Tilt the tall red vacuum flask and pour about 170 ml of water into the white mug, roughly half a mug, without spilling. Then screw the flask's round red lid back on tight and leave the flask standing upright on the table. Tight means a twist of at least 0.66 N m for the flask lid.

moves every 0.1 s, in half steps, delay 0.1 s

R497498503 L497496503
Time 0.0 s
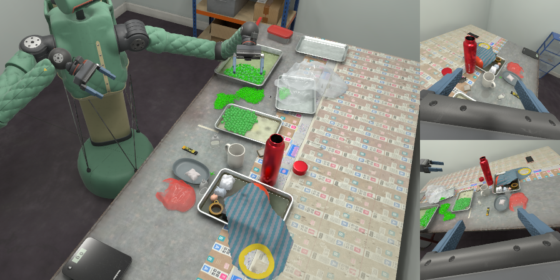C547 R393750555584550481474508404110e251781509 L541756592495544410400501506110e513816729

R497496503 L497494503
R497488503e503496500 L496488501e502488499
R497478500e503486500 L497478500e502478499
R496470501e503476500 L498468501e502468499
R497464503e503470500 L497462503e503460500
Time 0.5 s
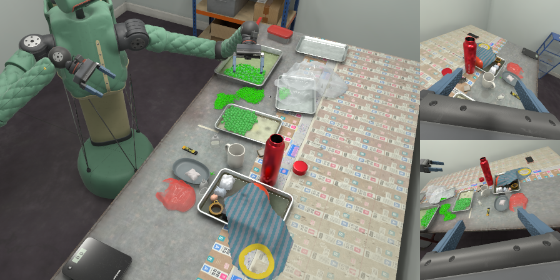C547 R393748555584551481474508404110e251778509 L541754592495544410400501506110e513814729

R497454503e504462499 L497452503e504452499
R498446501e506456498 L496444501e506448498
R497444500e506454498 L496442501e507446496
R496454501e504462499 L497454503e503454497
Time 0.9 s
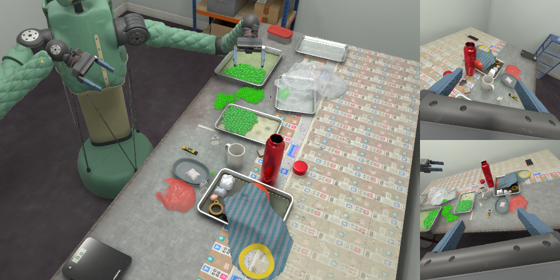C547 R393737555584551481474508404110e252767508 L541743592495544410400501506110e513802729

R496454501e504464499 L498454501e502454499
R497454503e503462500 L498452501e502452499
R497452503e503458500 L496450501e502450499
R497450503e504458499 L496450501e503450500
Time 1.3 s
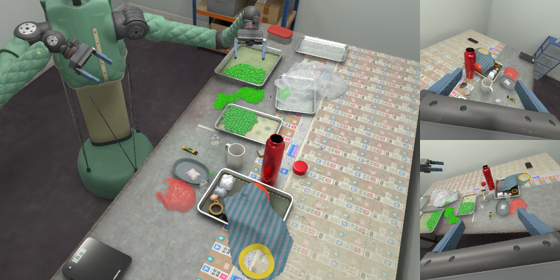C547 R393729555584551481474508404110e252760508 L541735592495544410400501506110e513796729

R498452501e504460499 L497452503e503450500
R498454501e504460499 L497452503e503452500
R496456501e503464500 L497456503e502454499
R496452501e503462500 L496452501e503452497
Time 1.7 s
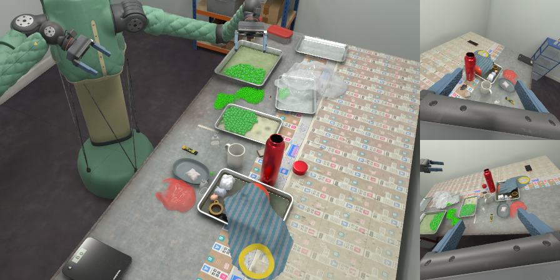C547 R393719555584551481474508404110e252749508 L541724592495544410400501506110e513784729

R496454501e503462500 L496452501e502452499
R497454503e503460500 L496452501e502450499
R497454503e504460499 L497452503e503450500
R497450503e504460499 L497450503e504450499
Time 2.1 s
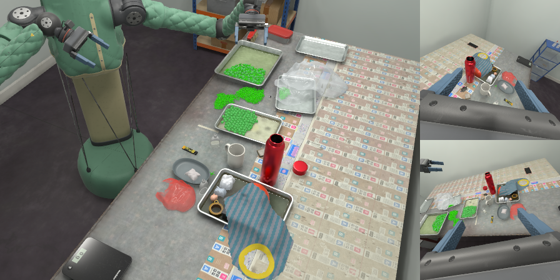C547 R393711555584551481474508404110e252742508 L541717592495544410400501506110e513777729

R497456503e504466499 L497456503e503454497
R496456501e503464500 L498454501e503454497
R496456501e503464500 L496454501e502452499
R497454503e503462500 L496454501e502452499
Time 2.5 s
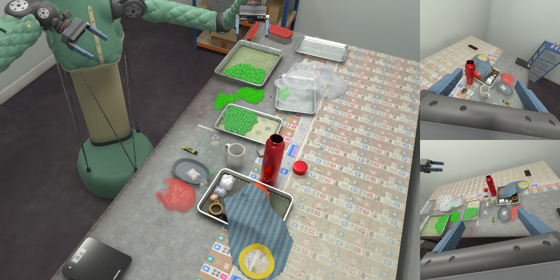C547 R393700555584551481474508404110e252730508 L541706592495544410400501506110e513766729

R497452503e504458499 L497450503e503450500
R497454503e504462499 L497452503e504450499
R496456501e504464499 L497454503e504452499
R496458501e504466499 L496456501e503454497
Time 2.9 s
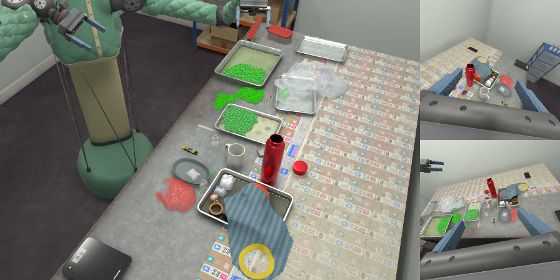C547 R393692555584551481474508404110e252723508 L541698592495544410400501506110e513759729

R496458501e503466500 L496458501e502456499
R497464503e503470500 L496462501e500458500
R497472503e503476500 L497470503e498466501
R497482503e503488500 L497482503e500478500
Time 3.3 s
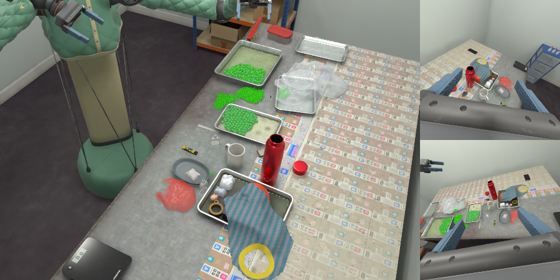C547 R393684555584551481474508404110e251715508 L541690592495544410400501506110e513751729

hold
hold
hold
hold
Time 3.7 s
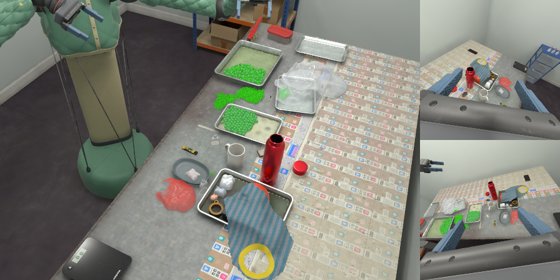C547 R393683555584551481474508404110e251713509 L541689592495544410400501506110e513749729

hold
R501504502 L496502498
R511514501 L498512494499498498500
R526530500498498501500 L503530485497496500500
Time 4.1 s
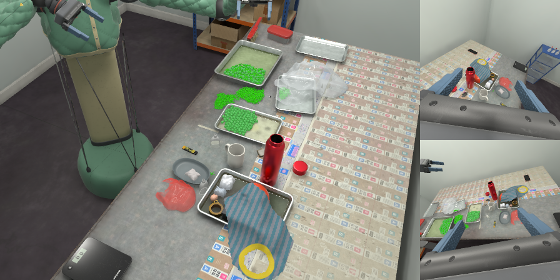C547 R394684555584551481474508404110e252714509 L541690591495544410400501506110e512749729

R540544498500498503500 L507546476497496500500
R556562498500498503500 L510564468494494499500
R566574495498498504500 L511578463494492499500
R570582497498496504500e562558503 L510588458494492499500
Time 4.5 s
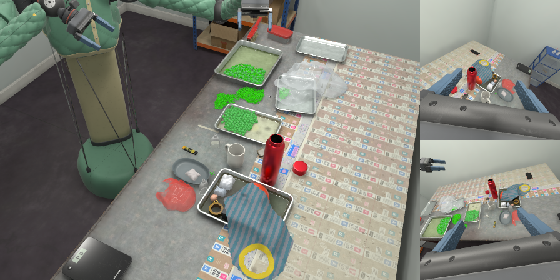C547 R404695554583552482475507403110e258719508 L543701586498541409400501502110e510753730

R570580497498496504500e561560505 L510588456494492499500
R570580497500496503500 L511590457494490499500
R571580496501498504500 L511588457493490498500
R570580497499498506500 L511588457493492498500e486528489
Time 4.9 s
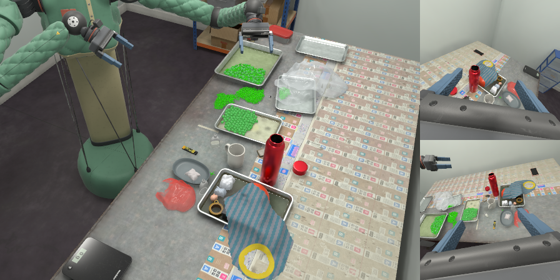C547 R420712553582555484478506403110e270730509 L546721576504538408400502496110e506761729

R570582497498498504500 L513590456494492499500
R571582496498496504500e560550516 L513592456494490499500
R571584496498496504500 L511590457494490499500
R571582496498496504500 L511590457494490499500
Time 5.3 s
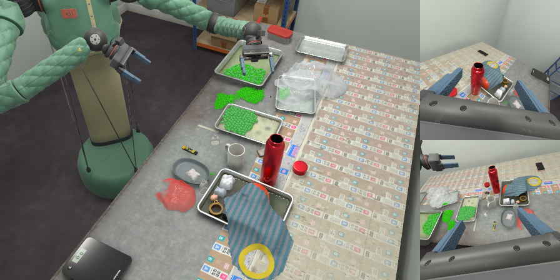C547 R435730552580558486480504402110e282740511 L550741566510534406401502490110e502768727

R571580496500498503500 L511588457494492499500
R573582497500498503500 L513592456494492499500
R571582496498498504500e562538522 L514590457493490498500
R571582496498496504500e562536522 L513590459493490498500
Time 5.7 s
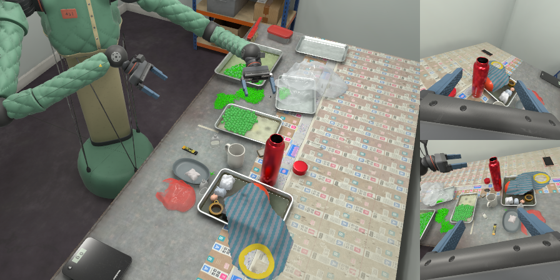C547 R451749551579560487482503402110e293748514 L553760556516530406401502483110e497778721

R570578497498496504500e562532522 L511586457494492499500
R570580497499498506500e563528523 L511588457494492499500
R571580496501498504500e564526525 L511590457494490499500
R571580496500496503500e566524526 L513586459494490499500
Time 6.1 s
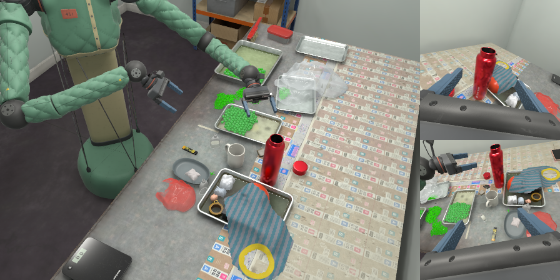C547 R469769549576563489484502401110e308756520 L557783546523525406403501476110e489791710

R570580494498496504500e567522528 L511582460494492499500
R569576495498498504500 L510566468494492499500
R567576497498498504500 L507556474
R557564497 L504534483497496500500
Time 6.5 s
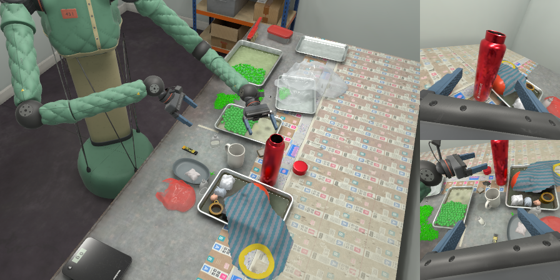C547 R485786548575566490487500401110e320760526 L560799538528522406404500471110e484797701

R547550498500498503500 L500520490
R531534500 L497508497
R517518499
R506506501
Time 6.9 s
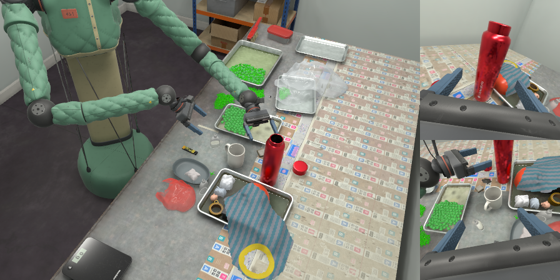C547 R493795548574567491488500401110e327761529 L560802537529521407404500471110e483799699

hold
hold
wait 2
R497494503 L496492501
R495494504 L494490502
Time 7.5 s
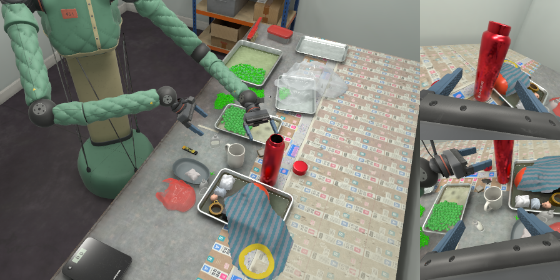C547 R493795548574567491487500401110e328761529 L560802537529521407404500470110e483799699

hold
hold
hold
L499498493
L502502480
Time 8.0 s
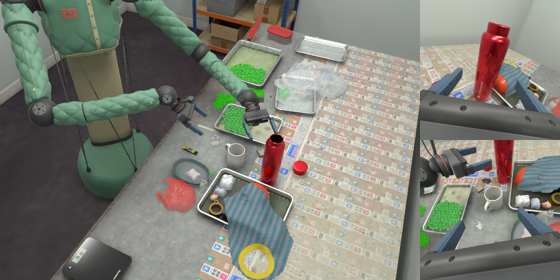C547 R493795548574567491487500401110e328761529 L560801537529521407404500470110e483799699

L508506462
L514510447
L518512431
L521514421500498500500
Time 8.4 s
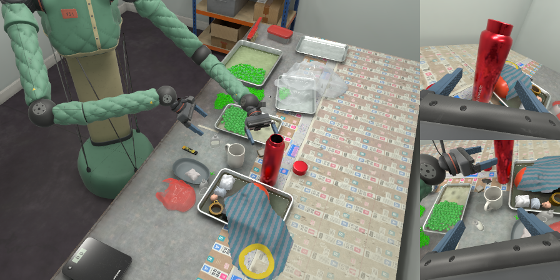C547 R493795548574567491487500401110e328761529 L562803530529521407404500471110e485798692

L521512421
L519512428
L516506443
L511504460
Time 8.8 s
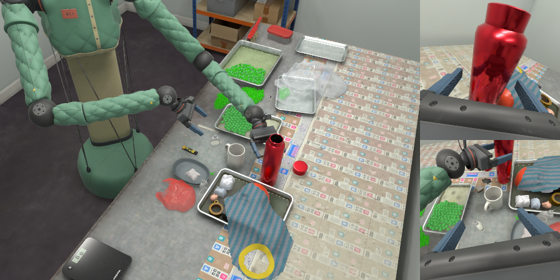C547 R493795548574567491487500401110e328761529 L568808512529521407405500470110e488795672

L504500476
L500498487
L496496495
hold
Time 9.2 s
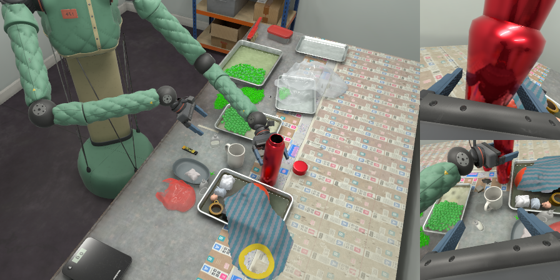C547 R493795548574567491487500401110e328761529 L569809507529521407405500470110e489794668

hold
L496494501500500500460
L496494501500500500460
L497494503500500500460
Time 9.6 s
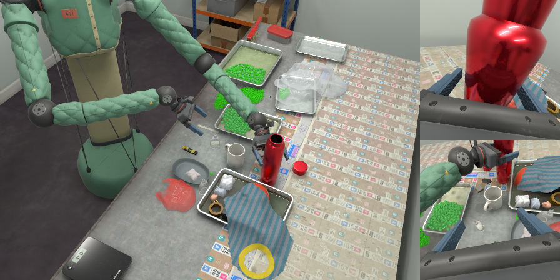C547 R493795548574567491487500401110e328761529 L569809506529521407405500470109e489794668

L497494503500500500460
L496494501500500500460
L494494502500500500490
L494494502500500500490
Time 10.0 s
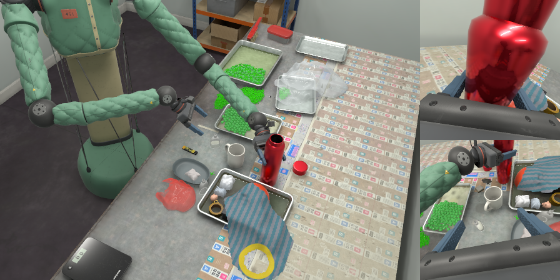C547 R493795548574567491487500401110e328761529 L569809506529521407405500470081e489794668

L496494501500500500490
hold
hold
hold
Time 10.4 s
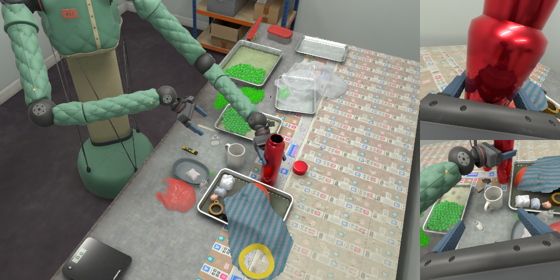C547 R493795548574567491487500401110e328761529 L569809506529521407405500470081e489794668

hold
L494488502
L494482502
L497462503
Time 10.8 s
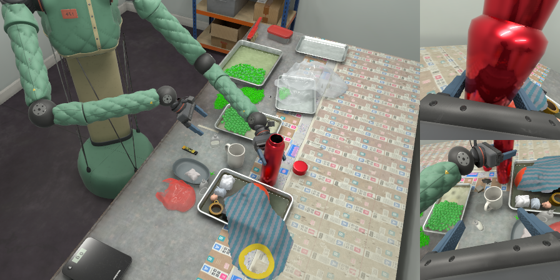C547 R493795548574567491487500401110e328761529 L569809506529521407405500470081e489794668

L495440504499500498500
L495428512501500494500
L492426525502502490500
L496432542502504483500
